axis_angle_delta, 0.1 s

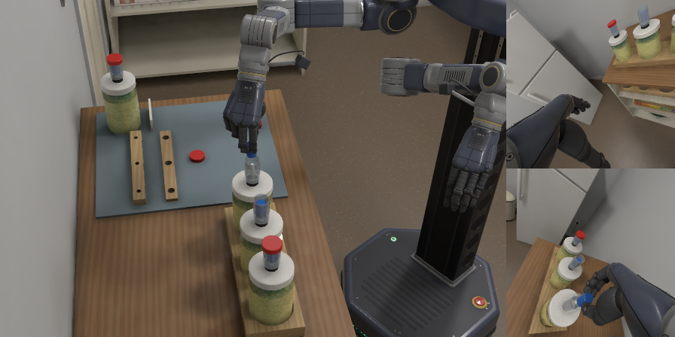R 643 -102 1142, 0 0 -100, 83 56 0, 14, tips 15 30 124, 23 59 125, 6 59 125, -10 43 56, -22 42 51. L 355 238 1083, 0 0 -100, -94 -34 0, 96, tips 15 12 123, 21 -106 124, 4 -106 125, -13 -107 122, -28 -104 102. Base. Camera 1417 803 2158, -48 -56 -67, -76 65 0

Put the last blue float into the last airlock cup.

right position: -0.1 0.0 -0.1; rotation: 0.40 -0.91 0.10 0.2; gripper: 0.1; thumb: 0.0 1.1 -0.3; index: -0.1 -0.5 -0.2; middle: 0.0 -0.5 -0.2; ring: 0.0 0.0 0.0; little: 0.1 -0.1 0.0
left position: 0.0 0.0 0.0
base: 0.0 0.0 0.0
